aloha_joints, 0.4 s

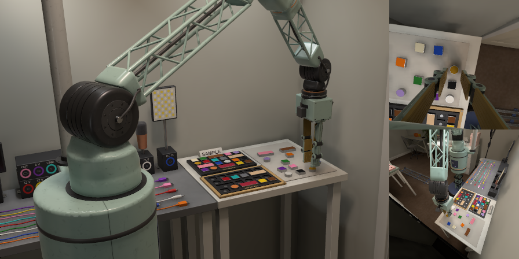R joints -23 60 82 0 39 23, 865 355 58, -2 0 -100, -1 -100 0, 40. Torso joints 226. Base. Camera -182 -1168 795, 34 88 -32, 93 -37 -4
[-0.400, 1.051, 1.423, 0.007, 0.684, 0.407, 0.22, 0.226, 0.000, 0.000, 0.000]

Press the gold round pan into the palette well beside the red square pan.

[-0.400, 1.058, 1.419, 0.000, 0.664, 0.412, 0.22, 0.226, 0.000, 0.000, 0.000]
